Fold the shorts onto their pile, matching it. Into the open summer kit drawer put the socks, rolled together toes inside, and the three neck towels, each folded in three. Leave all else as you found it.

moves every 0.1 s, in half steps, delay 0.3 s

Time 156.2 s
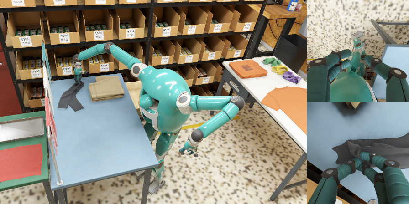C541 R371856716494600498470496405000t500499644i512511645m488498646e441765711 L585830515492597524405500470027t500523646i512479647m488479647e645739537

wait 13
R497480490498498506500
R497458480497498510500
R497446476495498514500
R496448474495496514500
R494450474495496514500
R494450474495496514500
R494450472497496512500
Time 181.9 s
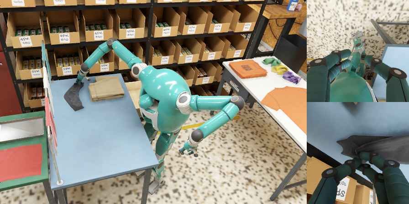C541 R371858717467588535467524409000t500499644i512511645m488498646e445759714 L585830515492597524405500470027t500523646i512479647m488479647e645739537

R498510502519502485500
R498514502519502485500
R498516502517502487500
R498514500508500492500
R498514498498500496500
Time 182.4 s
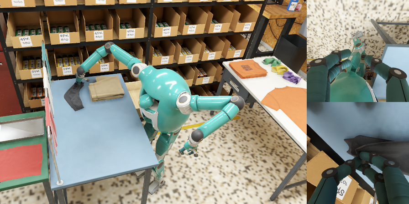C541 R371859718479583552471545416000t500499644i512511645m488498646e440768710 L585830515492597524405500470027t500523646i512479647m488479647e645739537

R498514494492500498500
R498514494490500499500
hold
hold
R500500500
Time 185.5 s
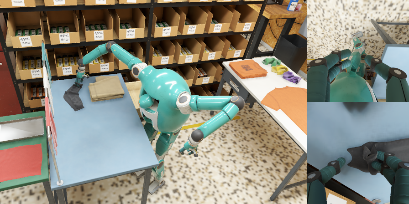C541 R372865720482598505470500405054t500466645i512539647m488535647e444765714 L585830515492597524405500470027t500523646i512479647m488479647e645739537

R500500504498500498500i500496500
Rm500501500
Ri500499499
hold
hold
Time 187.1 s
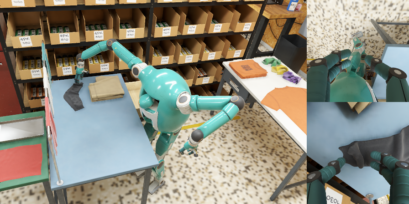C541 R373852714488599501475498403050t500466645i512533646m488533646e446757714 L585830515492597524405500470027t500523646i512479647m488479647e645739537

R506474460502492496500
R503482476502496496500
hold
hold
hold
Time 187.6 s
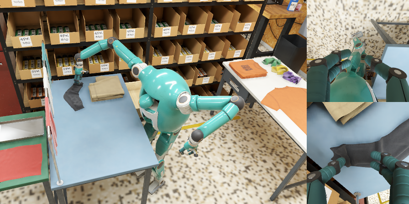C541 R375845704491600502482501402050t500466645i512533646m488533646e446754713 L585830515492597524405500470027t500523646i512479647m488479647e645739537

R503504476500490498500t500504500i500496500m500496500
R507506451500478496500i500498500m500497500
R508506439500474496500t500512498i500491499m500491499
R509506441500476496500t500503500i500498500m500498500
R509506441500476496500t500511497i500491498m500491498
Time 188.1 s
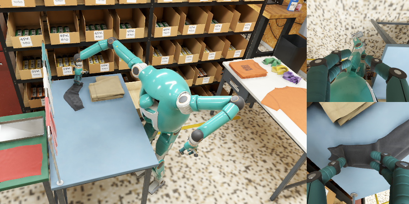C541 R375846699493600502489501401046t500468645i512531646m488531646e445756713 L585830515492597524405500470027t500523646i512479647m488479647e645739537

R507506442498474496500t500496501i500502501m500502501
R507506444500474496500
R507506442500476496500e483516487
R509506441500476494500
R507506442500476496500m500501500
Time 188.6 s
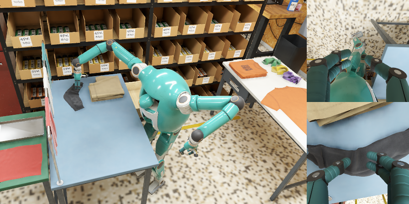C541 R377847685496600500511500401033t500475644i512526646m488525646e443759712 L585830515492597524405500470027t500523646i512479647m488479647e645739537

R507510445500476496500t500499500
R509514445500476496500
R511520447498478498500
R511526449498480500500
R511530451498482500500
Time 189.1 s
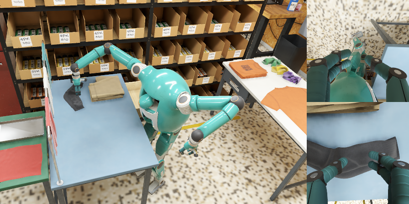C541 R379850668500600500535500406042t500470645i512529647m488529647e438766707 L585830515492597524405500470027t500523646i512479647m488479647e645739537

R511530451498482498500
R509530451498480500500
R509528453500482500500
R506518472500490500500
R501506490500496500500
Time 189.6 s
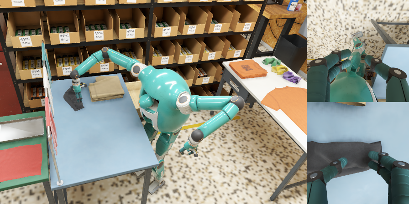C541 R382858654501600498551498414042t500470645i512529647m488529647e434774703 L585830515492597524405500470027t500523646i512479647m488479647e645739537

hold
hold
R498508504
R496516508
R496522508
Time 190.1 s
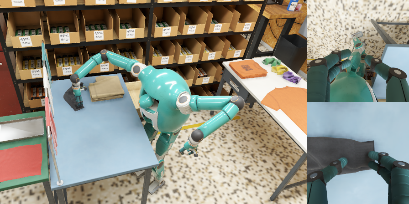C541 R383860650501600498556498417042t500470645i512529647m488529647e432777701 L585830515492597524405500470027t500523646i512479647m488479647e645739537

R496518508
R496512504
R498504502
hold
hold
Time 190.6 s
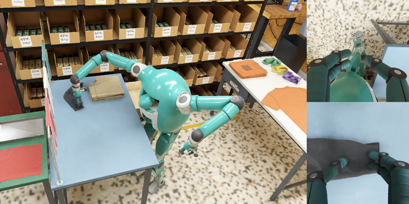C541 R382864652501600498555498417042t500470645i512529647m488529647e432779701 L585830515492597524405500470027t500523646i512479647m488479647e645739537

R500500500500502500500
R500504500
R500506500
R500508500
R500506500
R500508500
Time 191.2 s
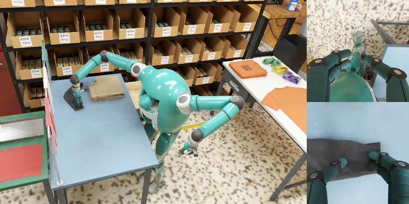C541 R382864652501600498555498416042t500470645i512529647m488529647e432779701 L585830515492597524405500470027t500523646i512479647m488479647e645739537

hold
hold
hold
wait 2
Rt500499501
hold
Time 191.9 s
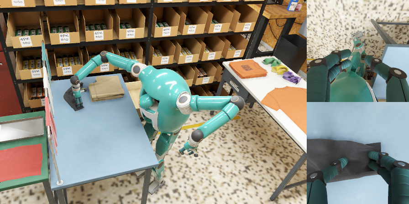C541 R382865652501600498555498416041t500470646i512529647m488529647e432779700 L585830515492597524405500470027t500523646i512479647m488479647e645739537

hold
Rt500505500i500495500m500495500
hold
Rt500505500i500495500m500495500
Rt500505500i500495500m500495500
R502506500t500505500i500495500m500495500
Rt500505500i500495500m500495500
Rt500505500i500495500m500495500
Rt500505500i500495500m500495500
Rt500505500i500495500m500495500
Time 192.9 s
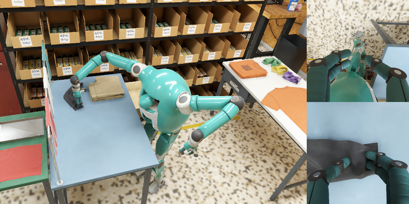C541 R382865652501600498555498416028t500477645i512522646m488522647e432779701 L585830515492597524405500470027t500523646i512479647m488479647e645739537

R500508500t500504500i500495500m500495500
Rt500504500i500496500m500495500
R502506500t500504500i500496500m500495500
Rt500504500i500496500m500495500
Rt500504500i500496500m500495500
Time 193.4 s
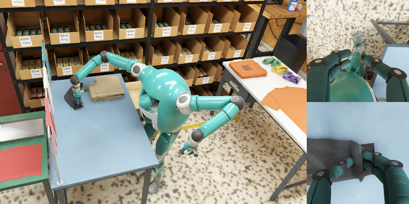C541 R382865652501600498555498416015t500484645i512515646m488516647e432779700 L585830515492597524405500470027t500523646i512479647m488479647e645739537

Rt500504500i500496500m500495500
R500508502t500504500i500495500m500494500
Rt500505500i500495500m500494499
Rt500500499i500495500m500493499
R502508500i500494500m500493499
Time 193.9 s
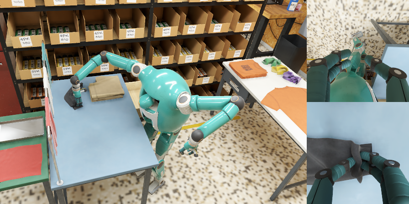C541 R382865652501600498555498416007t500487646i512511647m488511647e432779701 L585830515492597524405500470027t500523646i512479647m488479647e645739537

Rt500500499i500493499m500498499
R500508502t500501500i500493499
Rt500501500i500496499
R500506502t500510496i500492496m500490496
Rt500519491i500485492m500482492
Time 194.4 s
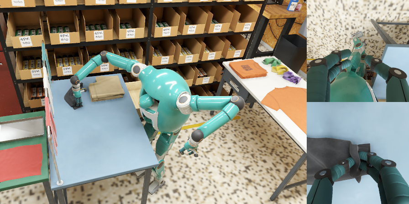C541 R382865652501600498555498416005t500486646i512507647m488508647e432779700 L585830515492597524405500470027t500523646i512479647m488479647e645739537

R500508502t500526485i500479488m500477488
Rt500525486i500480489m500479489
hold
hold
hold
hold
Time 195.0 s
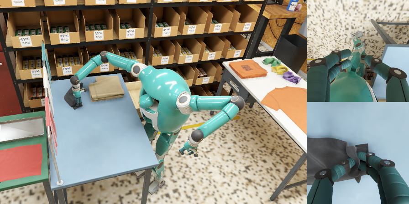C541 R382865652501600498555498416001t500487645i512505646m488505646e432779700 L585830515492597524405500470027t500523646i512479647m488479647e645739537

R500508502
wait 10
R502506502
hold
R500508502
hold
hold
R502490494490494493500
R503482486479490485500
R504484472481492487500
R510492461487494491500
R511496455490496493500
R509498455490496493500
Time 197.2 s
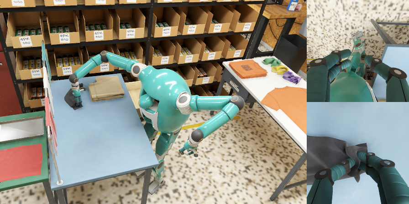C541 R383863649508599488558485420000t500488644i512505646m488505646e432780701 L585830515492597524405500470027t500523646i512479647m488479647e645739537

R509498457492496492500
R508498459492496492500
R509500457492496492500
R509500457492496494500
R511500457494496496500
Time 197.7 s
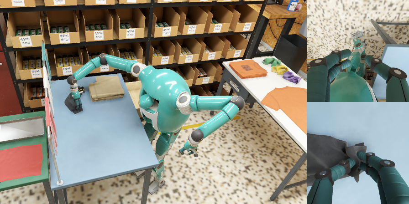C541 R386862637516597480560474424000t500488644i512505646m488505646e430784696 L585830515492597524405500470027t500523646i512479647m488479647e645739537

R513500457496496496500
R513500457
R513500457498498498500
R513500457
R513500457498498500500
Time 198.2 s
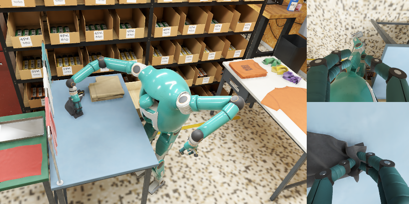C541 R389862625520595476561468427000t500488644i512505646m488505646e428788691 L585830515492597524405500470027t500523646i512479647m488479647e645739537

R514500459498498500500e493502478
R514502459498498498500
R513500457
R516502459500498498500
R518500459
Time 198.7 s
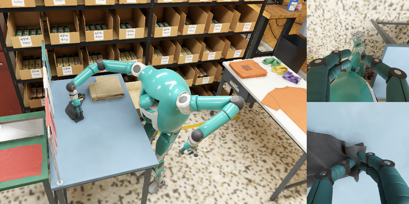C541 R392861614522594474562467429000t500488644i512505646m488505646e426790685 L585830515492597524405500470027t500523646i512479647m488479647e645739537

R518500461498498500500
R520500461498496500500
R522500461
R524502461500498500500
R522500461500496500500
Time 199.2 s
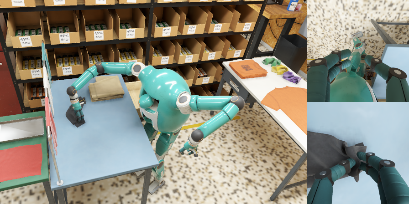C541 R397862603523594474563466431000t500488644i512505646m488505646e425792678 L585830515492597524405500470027t500523646i512479647m488479647e645739537

R522500461
R522500461500498500500
R522500461500498500500
R520500463500496500500
R513500479
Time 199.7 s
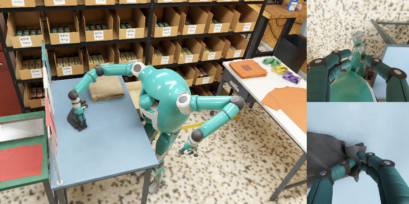C541 R403862592524594475565466432000t500488644i512505646m488505646e424795672 L585830515492597524405500470027t500523646i512479647m488479647e645739537

R504500494
hold
hold
hold
hold
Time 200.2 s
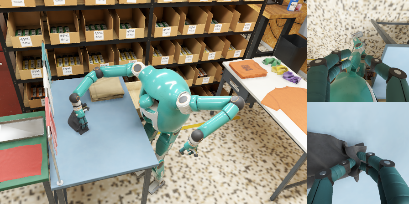C541 R406862587524594476566466433000t500488644i512505646m488505646e424796668 L585830515492597524405500470027t500523646i512479647m488479647e645739537

R515500489500498500500e498494494
R531498478500496500500
R536496472500494500500
R536500474500494500500
R536500472500492500500
R534498472500492500500
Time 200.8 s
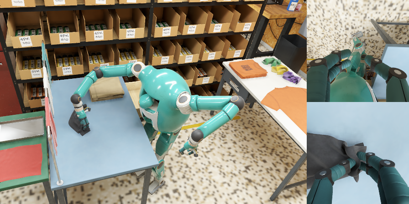C541 R411861583525594476568466435000t500488644i512505646m488505646e424795666 L585830515492597524405500470027t500523646i512479647m488479647e645739537

R535496474500494500500
R536498474500494498500
R536500474500494498500
R536498474500494500500
R539498480500494502500
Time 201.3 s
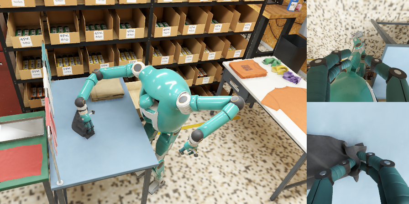C541 R420861577526594478571466439000t500488644i512505646m488505646e424796662 L585830515492597524405500470027t500523646i512479647m488479647e645739537

R541500486500492502500
R543500489500492502500
R544500491502492502500
R544500491502492502500
R544500491500494500500e499498486
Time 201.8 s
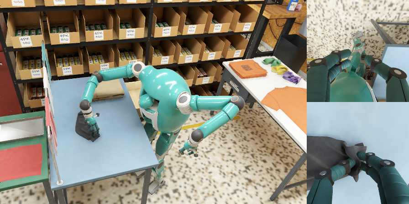C541 R431861571526594480576467444000t500488644i512505646m488505646e424798657 L585830515492597524405500470027t500523646i512479647m488479647e645739537

R543500489500494500500
R543500489502492502500
R543500489502492502500
R544500491502492502500
R544500491500492502500
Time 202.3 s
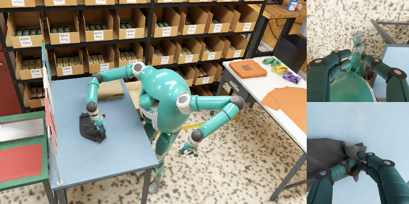C541 R443861568526595483580469449000t500488644i512505646m488505646e424798653 L585830515492597524405500470027t500523646i512479647m488479647e645739537

R544498491500494502500
R544500495502494504500
R544502499504494506500
R544502501504494508500
R544502501504494508500
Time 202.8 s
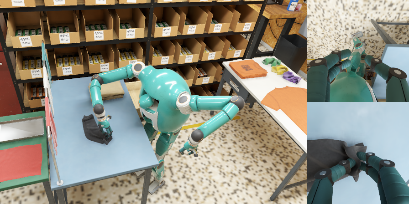C541 R455861566525596486584472454000t500488644i512505646m488505646e425800647 L585830515492597524405500470027t500523646i512479647m488479647e645739537

R544502501504494508500
R546500499502494506500
R544500499502496506500
R546502501504496508500
R546502499504494508500
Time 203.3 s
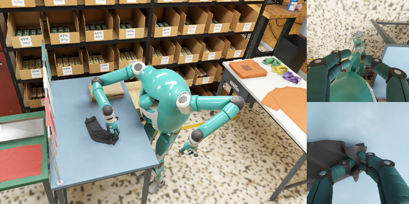C541 R467861566519598491588479457000t500488644i512505646m488505646e427801641 L585830515492597524405500470027t500523646i512479647m488479647e645739537

R542504499504494508500
R534510500507494516500
R524516499509494523500
R512512497507498518500
hold
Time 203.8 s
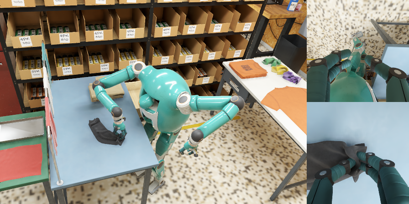C541 R478863566510599496591490461000t500488644i512505646m488505646e430802631 L585830515492597524405500470027t500523646i512479647m488479647e645739537

hold
hold
hold
hold
R500502500
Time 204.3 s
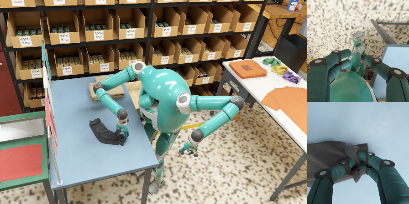C541 R479864566502600499592498461000t500488644i512505646m488505646e432801626 L585830515492597524405500470027t500523646i512479647m488479647e645739537

hold
R500504500
hold
hold
R500502500
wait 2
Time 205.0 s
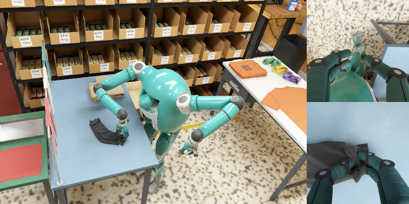C541 R479865566502600499592498462000t500488644i512505646m488505646e433802626 L585830515492597524405500470027t500523646i512479647m488479647e645739537

hold
R502502500t500520490i500485492m500484492
R504502498t500504497i500501498m500501498
R504502498t500486501i500520501m500520501
R504500498t500479501i500521500m500526500
R504500498t500476501i500527500m500527500
R504500498t500485501i500516500m500516500
Rt500495500i500509500m500506500
R504500498
